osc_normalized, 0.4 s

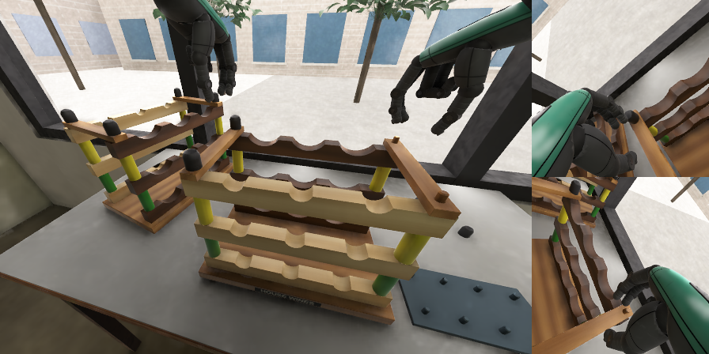R 497 -247 1111, 1 -1 -100, 90 43 0, 41, tips 14 19 125, 24 75 125, 6 74 125, -10 40 66, -21 39 60. L 575 78 1140, 0 0 -100, -95 32 0, 40, tips 15 -19 124, 23 -74 125, 6 -74 125, -10 -40 66, -22 -39 59. Base. Head -1 20. Camera 209 -2 1202, 82 -2 -57, -2 -100 0

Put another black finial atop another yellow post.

[0.002, 0.000, -0.001, 0.000, 0.000, 0.000, 0.15, 0.000, 0.000, 0.000, 0.000, 0.000, 0.000, 0.000, 0.000, 0.000, 0.000, 0.000, 0.000, 0.000, 0.000, 0.000, 0.000, 0.000, 0.000, 0.000, 0.000, 0.000, 0.17, 0.000, 0.000, 0.000, 0.000, 0.000, 0.000, 0.000, 0.000, 0.000, 0.000, 0.000, 0.000, 0.000, 0.000, 0.000, 0.149, -0.037, -0.002, 0.000, 0.000]
